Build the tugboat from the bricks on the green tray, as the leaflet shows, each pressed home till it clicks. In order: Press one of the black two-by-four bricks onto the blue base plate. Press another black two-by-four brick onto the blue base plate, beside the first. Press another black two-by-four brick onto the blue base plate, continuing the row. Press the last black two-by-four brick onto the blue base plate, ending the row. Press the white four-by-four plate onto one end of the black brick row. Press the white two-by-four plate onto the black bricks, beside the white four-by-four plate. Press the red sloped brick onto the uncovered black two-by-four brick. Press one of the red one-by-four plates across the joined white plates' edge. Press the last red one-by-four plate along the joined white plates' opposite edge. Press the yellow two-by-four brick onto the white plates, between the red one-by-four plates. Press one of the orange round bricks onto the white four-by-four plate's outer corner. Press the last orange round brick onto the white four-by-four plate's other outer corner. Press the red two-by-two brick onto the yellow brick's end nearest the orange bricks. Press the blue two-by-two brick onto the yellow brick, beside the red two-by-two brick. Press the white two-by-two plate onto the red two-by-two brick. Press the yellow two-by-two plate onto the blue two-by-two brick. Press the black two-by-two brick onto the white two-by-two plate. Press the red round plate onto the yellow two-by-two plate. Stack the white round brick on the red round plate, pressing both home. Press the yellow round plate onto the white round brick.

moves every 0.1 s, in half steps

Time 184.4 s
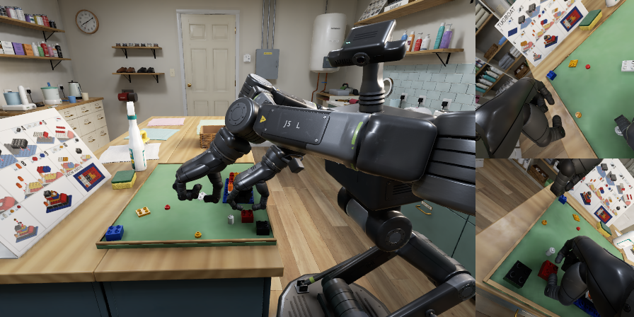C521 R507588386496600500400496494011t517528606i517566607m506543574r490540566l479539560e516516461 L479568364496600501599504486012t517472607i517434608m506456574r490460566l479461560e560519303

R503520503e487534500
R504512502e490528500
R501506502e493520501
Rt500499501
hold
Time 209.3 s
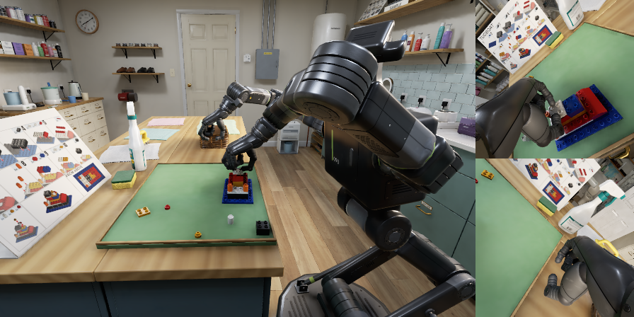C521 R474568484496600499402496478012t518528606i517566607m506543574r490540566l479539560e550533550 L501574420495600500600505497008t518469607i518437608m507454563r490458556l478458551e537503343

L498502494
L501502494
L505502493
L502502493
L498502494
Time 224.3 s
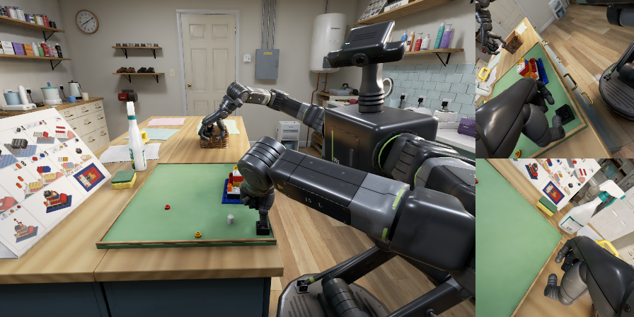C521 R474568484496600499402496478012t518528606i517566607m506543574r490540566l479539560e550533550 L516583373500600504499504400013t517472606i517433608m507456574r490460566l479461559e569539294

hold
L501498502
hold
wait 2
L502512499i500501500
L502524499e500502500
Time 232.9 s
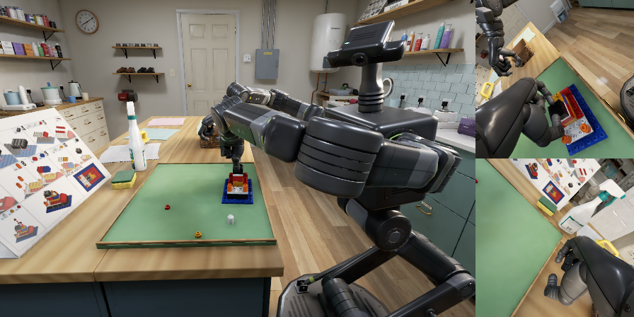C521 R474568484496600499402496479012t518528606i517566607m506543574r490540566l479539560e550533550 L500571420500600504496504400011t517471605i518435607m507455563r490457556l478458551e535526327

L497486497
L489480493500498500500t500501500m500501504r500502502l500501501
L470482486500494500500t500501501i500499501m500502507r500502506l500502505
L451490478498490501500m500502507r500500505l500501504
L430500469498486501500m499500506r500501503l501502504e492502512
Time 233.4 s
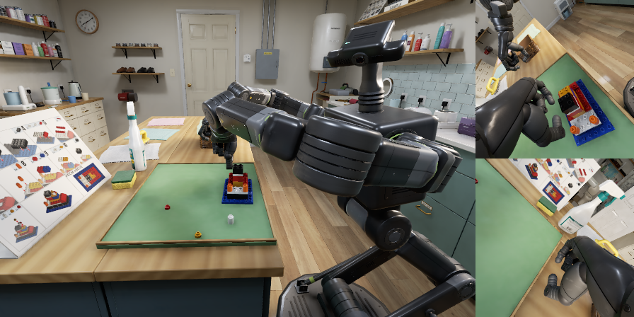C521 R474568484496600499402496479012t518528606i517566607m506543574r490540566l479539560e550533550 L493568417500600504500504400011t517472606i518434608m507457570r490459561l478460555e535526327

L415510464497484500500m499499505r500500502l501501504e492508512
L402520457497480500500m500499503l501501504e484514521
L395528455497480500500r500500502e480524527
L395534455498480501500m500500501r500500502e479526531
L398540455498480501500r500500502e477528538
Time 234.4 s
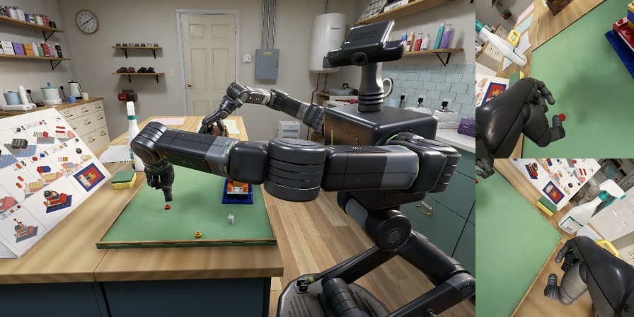C521 R474568484496600499402496479012t518528606i517566607m506543574r490540566l479539560e550533550 L451585398501600500528500404012t517472606i518434608m506457574r490459566l479461559e525537342

L485522491500496503500
L496512495501498502500
hold
hold
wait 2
L502508499
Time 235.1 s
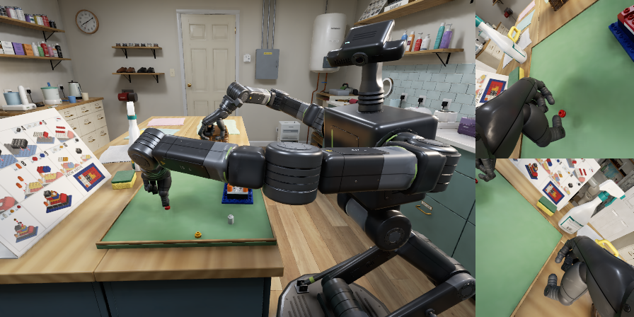C521 R474568484496600499402496478012t518528606i517566607m506543574r490540566l479539560e550533550 L449588398500600500529500404012t517472606i518434608m506457574r490459566l479461559e524539344

L500520500
L500526500
L502522499
L503516497
L503512497
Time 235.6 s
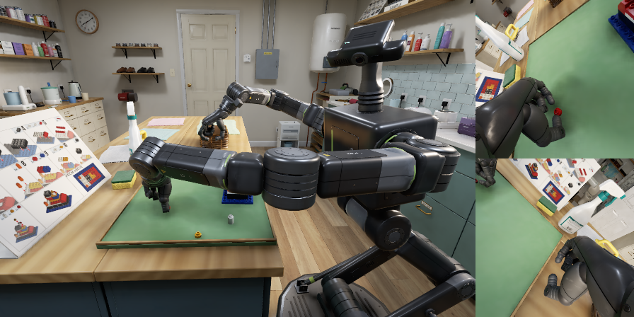C521 R474568484496600499402496479012t518528606i517566607m506543574r490540566l479539560e550533550 L449593398500600500529500404012t517472606i518434608m506457574r490459566l479461559e524542344

hold
hold
hold
Lt500497500i500503500
Lt500495500i500505500
Li500505500
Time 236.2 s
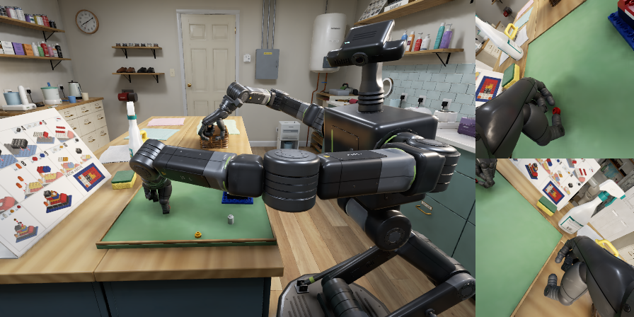C521 R474568484496600499402496478012t518528606i517566607m506543574r490540566l479539560e550533550 L449594398500600500529500404007t517469606i518437608m506457574r490459566l479461559e524543344

Li500505500
Li501505500
Lt500499500i501505500
Li500501500
Lt500499499i500503498m500500499
Lt500498498m500500497r500500498l500499498
Lt501496498i501505498r500500497
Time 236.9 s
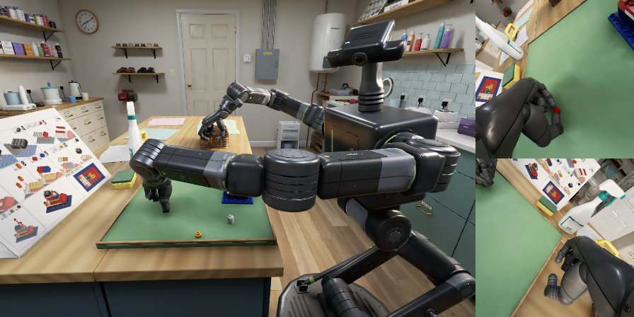C521 R474568484496600499402496479012t518528606i517566607m506543574r490540566l479539560e550533550 L449594398500600500529500404003t517467606i518441608m506457573r490459565l479461559e524543344

Lm500500497l500500498
L502500499t501495498i501506498m500500497r500500497l500500498
Li501506497m500500497l500500498
L503502497t500494497i501507497m500500497r499500497l501499498
L503504497
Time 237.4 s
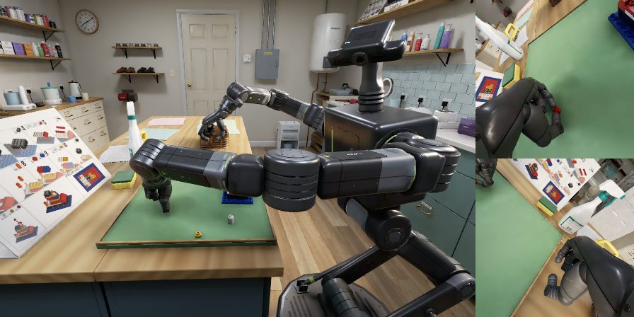C521 R474568484496600499402496478012t518528606i517566607m506543574r490540566l479539560e550533550 L449594398500600500529500404003t518467606i518441608m506456568r490459560l479460555e524543344

Lt501493496i502508496m500500497r500499498l500499498
hold
Lt501492496i502509496m500499497r500499498l500500498
hold
Lm500499498r500499498l500499498
L506496501
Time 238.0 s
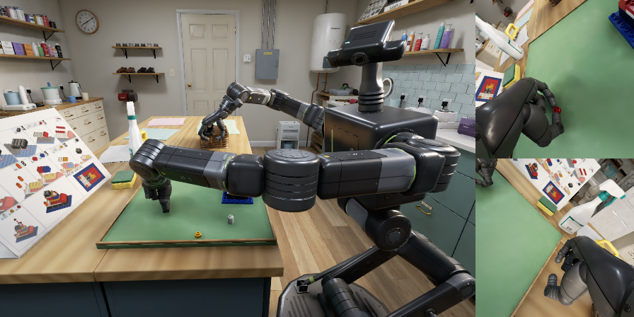C521 R474568484496600499402496478012t518528606i517566607m506543574r490540566l479539560e550533550 L449594398500600501530501404003t518467606i520441608m506455563r490458557l478459552e524543344

L508482501499498498500e502482499
L516462507500494500500
L527444514498488501500
L547436526498482501500
L566432536500474500500
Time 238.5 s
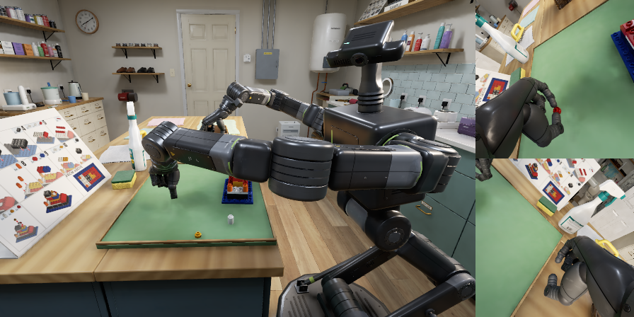C521 R474568484496600499402496478012t518528606i517566607m506543574r490540566l479539560e550533550 L455583402500600499539499408003t518467607i520442609m506455563r490458557l478459551e527535339

L585430549500466500500e537414459
Re499502498 L600432558502460499500e542396473
L610438564502456499500e546384496
L616446568502454499500e551378518
L614458569502454499500
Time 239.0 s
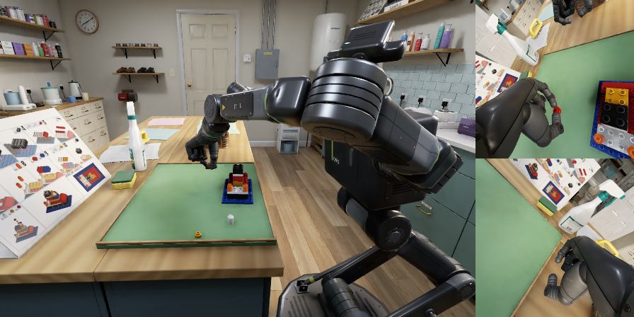C521 R474568484496600499402496479012t518528606i517566607m506543574r490540566l479539560e550533550 L480568418500600499568500427003t518467607i520442609m506455563r490458557l478459551e538509334

L608470564502456499500
L593488553502462499500
L574506540500470497500
L550520526500480497500
L528524515499488498500e496494527
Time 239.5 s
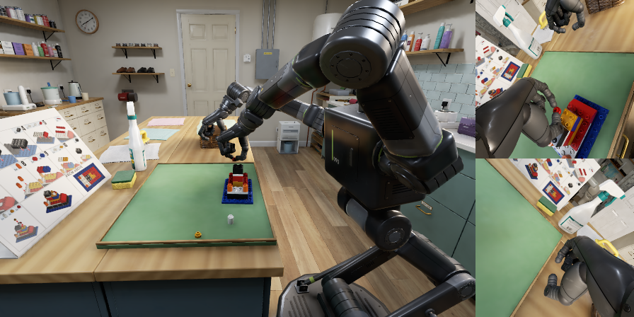C521 R474568484496600499402496479012t518528606i517566607m506543574r490540566l479539560e550533550 L498569429501600500585499447003t518467607i520442609m506455563r490458557l478459551e547490348

L512518505500494500500e489508509
hold
hold
hold
hold
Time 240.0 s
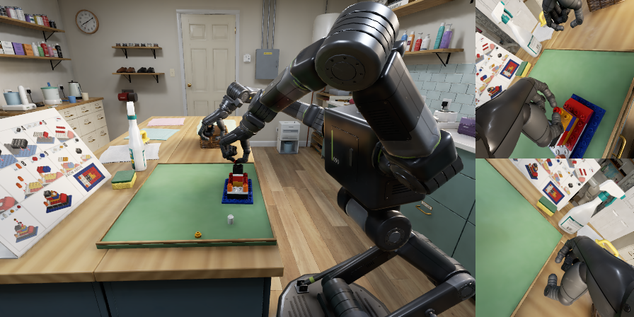C521 R474568484496600499402496478012t518528606i517566607m506543574r490540566l479539560e550533550 L499571429501600500586499448003t518467607i520442609m506455563r490458557l478459551e546491349

L502504499e493508498
L499510498e486516496
L497514497e484520493
L497510497e485518491
L505506496t502491496i500509494r499499499e491512495
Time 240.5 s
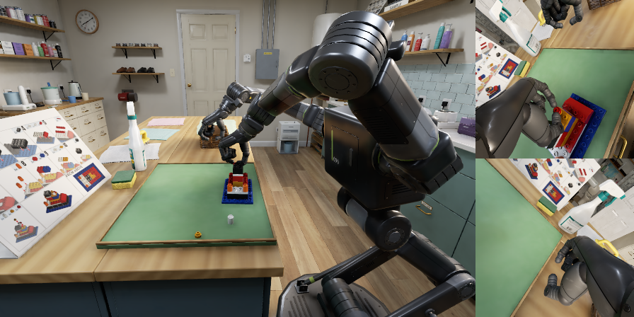C521 R474568484496600499402496479012t518528606i517566607m506543574r490540566l479539560e550533550 L498573430501600500585499448003t518467606i520442609m506455563r490457557l478459551e543494347

L506504495
L503504497
L498500501
L502500499
L506500498
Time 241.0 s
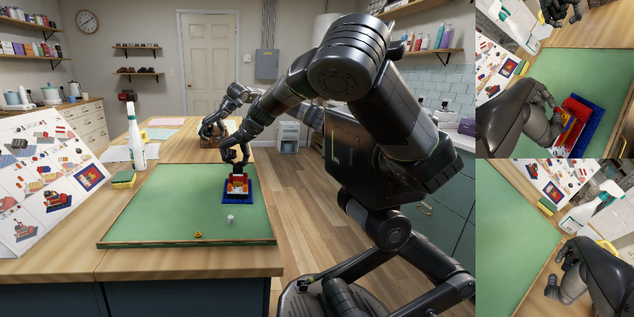C521 R474568484496600499402496478012t518528606i517566607m506543574r490540566l479539560e550533550 L498574429501600500586499448004t519467607i518442608m506455563r490457556l478458551e542495347

L504500499
L501500502
hold
L502500499
L503504497
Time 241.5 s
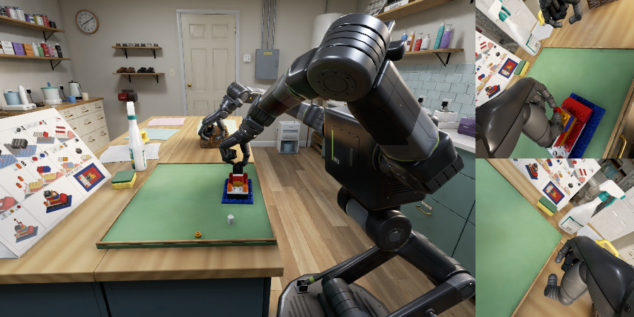C521 R474568484496600499402496478012t518528606i517566607m506543574r490540566l479539560e550533550 L498574430501600500586499448004t519467607i518442608m506455563r490457556l478458551e542495347

L503506497
Lt500491495i502508496
hold
hold
L502508499
hold
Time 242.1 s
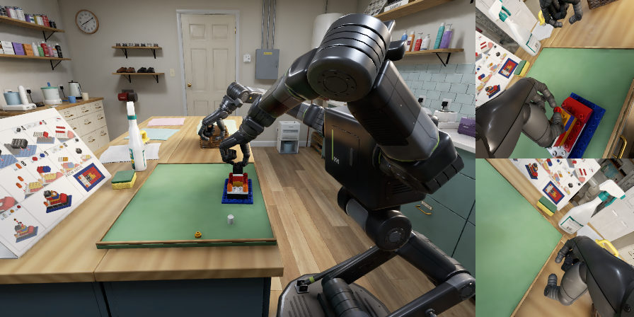C521 R474568484496600499402496479012t518528606i517566607m506543574r490540566l479539560e550533550 L498574429501600500586499448004t520467607i519442608m506455563r490457556l478458551e542495347

L502510499
L502512499
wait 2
L502508499t499493497i500506498
L502504499t500498499i500502499
L502500499t500501500i500499500
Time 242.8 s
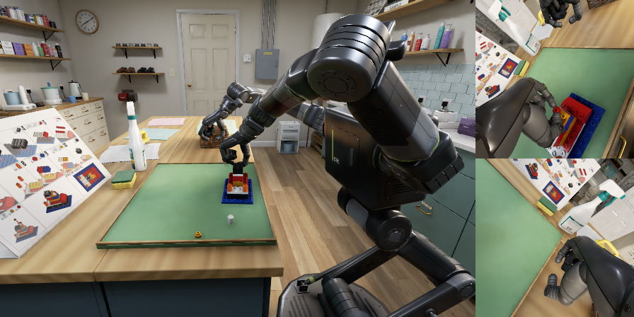C521 R474568484496600499402496479012t518528606i517566607m506543574r490540566l479539560e550533550 L499574430501600500586499448004t519467606i519442607m506455563r490457556l478458551e542495347

L500498497t501502500
L502496499t500503501i500498500
L503494497t500503501i500497500
L504488499t499505500i499494500m500500502r500501501l500501501
L506482501t498504500m500501505r500500503l500501504
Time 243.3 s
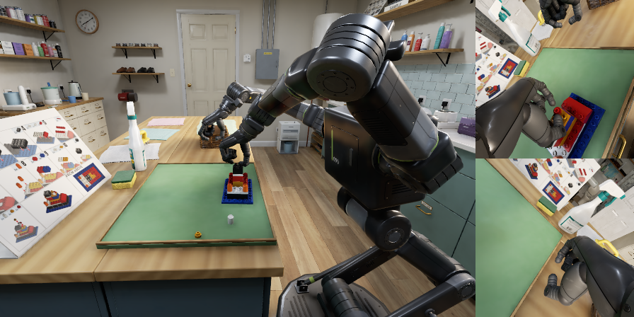C521 R474568484496600499402496479012t518528606i517566607m506543574r490540566l479539560e550533550 L499573430501600499585499448012t519473607i519436607m506455564r490457557l478459552e542495347

L504474502t498501499m500500506r500501504l500501503
L503470500m500500506l501501505
L502478499i499499500m500500506r500503504l501501504
Lr500502504l501501504
Lm500501503r500501505
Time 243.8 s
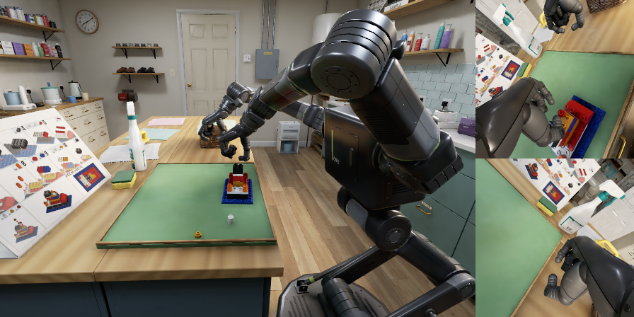C521 R474568484496600499402496478012t518528606i517566607m506543574r490540566l479539560e550533550 L499569430501600500585499448013t518473606i517434608m506456573r490460563l479461559e544494346

Lr500500502
Lr500500502
L507498496500492500500e508488509
L518500493500478500500e513480515
L525504490500468500500e508486516
